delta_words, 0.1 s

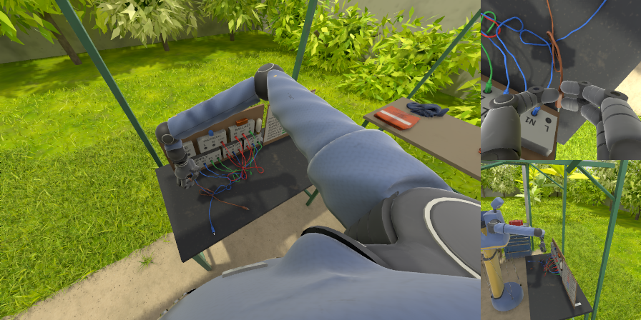R -273 761 502, 1 100 8, -57 8 -82, 2, tips 0 -15 159, 15 9 160, -15 11 161. Base. Head -23 49. Camera 913, 0 76 65, 100 0 0

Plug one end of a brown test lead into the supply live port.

R left 30 down 17 away 9 tipaway 1 cw 16 close 2t500516489i500487492m500486492 B500500500
